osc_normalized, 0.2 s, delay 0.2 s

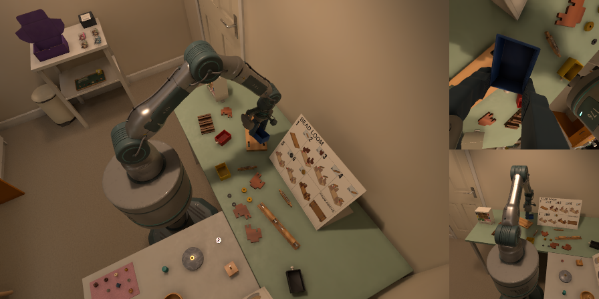R 504 -229 130, -26 20 -95, -93 22 30, 56. Base. Camera -147 -691 1164, 39 41 -82, 61 -78 -10

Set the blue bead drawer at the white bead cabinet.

[0.091, 0.305, -0.015, 0.020, -0.056, 0.272, -0.02, 0.000, 0.000, 0.000]
